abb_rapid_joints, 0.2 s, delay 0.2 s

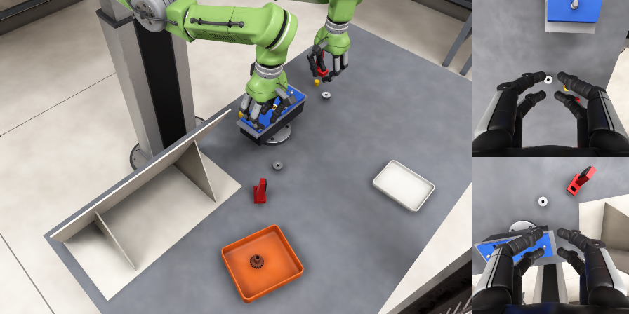R joints -11 5 59 43 128 137 -123, 554 -107 168, -2 -1 -100, -14 -99 1, 20, tips 18 -18 146, 18 18 146, -18 18 146, -18 -19 146. L joints -1 0 47 61 129 137 131, 532 188 124, 0 0 -100, -100 -2 0, 16, tips 18 18 146, 18 -15 146, -18 -15 146, -18 15 146. Torso joints 842. Base. Camera 949 -594 828, -43 43 -80, 70 71 1
T_ROB_R: MoveAbsJ [-10.9,5.1,58.6,42.8,127.8,137.4,-122.9], vmax, fine, tool0;
T_ROB_R: g_MoveTo 20.4;
T_ROB_R: Set_thumb [18.1,-18.1,146.2];
T_ROB_R: Set_index [18.4,18.2,146.4];
T_ROB_R: Set_middle [-18.4,18.4,146.3];
T_ROB_R: Set_ring [-18.4,-18.6,146.2];
T_ROB_L: MoveAbsJ [-1.1,-0.2,46.7,60.8,128.7,136.5,130.7], vmax, fine, tool0;
T_ROB_L: g_MoveTo 16.4;
T_ROB_L: Set_thumb [18.3,17.7,145.8];
T_ROB_L: Set_index [18.4,-14.7,145.6];
T_ROB_L: Set_middle [-18.4,-14.7,145.6];
T_ROB_L: Set_ring [-18.4,14.7,145.7];
Set_torso [842.3];
Set_base [0.0,0.0,0.0];

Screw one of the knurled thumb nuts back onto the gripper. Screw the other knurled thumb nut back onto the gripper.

T_ROB_R: MoveAbsJ [-10.9,22.0,34.0,38.1,141.8,115.1,-109.0], vmax, fine, tool0;
T_ROB_R: Set_thumb [18.1,-18.3,146.2];
T_ROB_R: Set_index [18.4,18.2,146.1];
T_ROB_R: Set_middle [-18.4,18.2,145.9];
T_ROB_R: Set_ring [-18.4,-18.9,146.3];
T_ROB_L: MoveAbsJ [2.7,3.0,37.2,60.4,136.3,124.7,134.6], vmax, fine, tool0;
T_ROB_L: g_MoveTo 21.4;
T_ROB_L: Set_thumb [18.3,19.3,146.8];
T_ROB_L: Set_index [18.4,-18.3,147.0];
T_ROB_L: Set_middle [-18.4,-18.4,146.9];
T_ROB_L: Set_ring [-18.4,18.4,147.1];
Set_base [-0.1,-0.1,0.0];
